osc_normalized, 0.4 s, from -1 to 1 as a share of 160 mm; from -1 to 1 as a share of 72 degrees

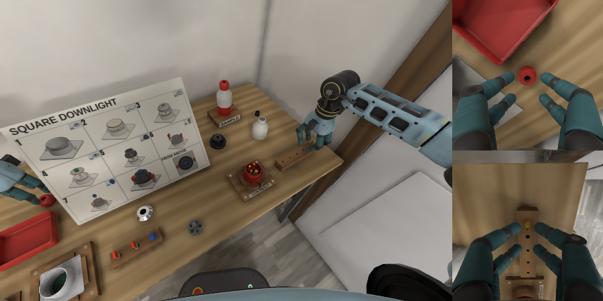R 508 -332 824, -1 0 -100, -91 -42 0, 18, tips 19 -17 131, 19 17 131, -19 16 131, -19 -17 131. L 406 517 825, 0 0 -100, 33 94 0, 35, tips 18 26 131, 19 -26 131, -19 -26 131, -19 26 131. Base. Head -6 53. Camera 127 -7 1323, 60 -6 -80, -10 -99 0

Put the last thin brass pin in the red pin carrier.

[0.000, 0.000, 0.000, 0.000, 0.000, 0.000, 1.00, 0.000, 0.061, 0.001, 0.000, -0.063, 0.001, 0.000, -0.042, 0.004, 0.000, 0.057, 0.004, 0.000, 0.000, 0.000, 0.000, 0.000, 0.000, 0.37, 0.000, 0.000, 0.000, 0.000, 0.000, 0.000, 0.000, 0.000, 0.000, 0.000, 0.000, 0.000, 0.000, 0.000, 0.000, 0.000, 0.000]
